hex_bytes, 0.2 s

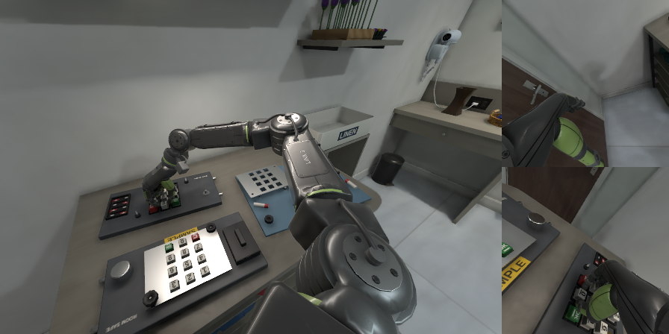R -281 434 419, 0 100 -1, -93 0 -37, 10, tips 16 30 124, 16 65 125, 6 45 63, -10 42 56, -22 41 51. L -555 251 -236, 0 100 0, 81 0 -58, 96, tips 15 12 123, 21 -106 124, 4 -106 125, -13 -107 122, -28 -104 102. Base. Head -54 35. Camera 477, 0 58 82, 100 0 0

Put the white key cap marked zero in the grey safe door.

7FC7F675B800800800DED8008008007FA7F47FF8007F98148037F3814800800800800800800800800800000800800800800800800800800800800800800800800800800800800800800
